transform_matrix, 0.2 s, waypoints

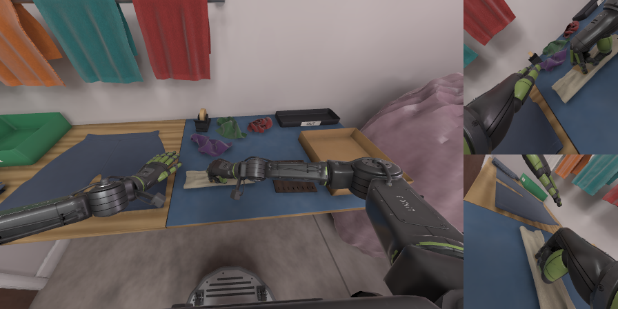R 473 60 808, 17 34 -92, 44 81 38, 0, tips 21 44 81, 17 48 124, 6 44 74, -10 40 66, -22 39 60. L 435 211 867, 29 -8 -95, -93 23 -30, 30, tips 56 -104 74, 26 -144 97, 4 -154 102, -18 -145 97, -40 -125 83. Base. Head -3 46. Camera 102 -3 1344, 69 -4 -72, -5 -100 0
right matrix: -0.882 0.438 0.175 0.473 0.471 0.815 0.338 0.060 0.005 0.380 -0.925 0.808; gripper: 0.000; thumb: 0.021 0.044 0.081; index: 0.017 0.048 0.124; middle: 0.006 0.044 0.074; ring: -0.010 0.040 0.066; little: -0.022 0.039 0.060
left matrix: -0.245 -0.925 0.289 0.435 -0.969 0.233 -0.076 0.211 0.003 -0.298 -0.954 0.867; gripper: 0.030; thumb: 0.056 -0.104 0.074; index: 0.026 -0.144 0.097; middle: 0.004 -0.154 0.102; ring: -0.018 -0.145 0.097; little: -0.040 -0.125 0.083
base: 0.000 0.000 0.000
head: -0.051 0.805

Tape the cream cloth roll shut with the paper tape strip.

right matrix: -0.882 0.439 0.172 0.474 0.472 0.816 0.334 0.058 0.006 0.376 -0.927 0.809; thumb: 0.021 0.045 0.081
left matrix: -0.245 -0.926 0.288 0.436 -0.969 0.233 -0.076 0.211 0.003 -0.298 -0.955 0.867; gripper: 0.029; thumb: 0.055 -0.104 0.074; middle: 0.004 -0.153 0.101
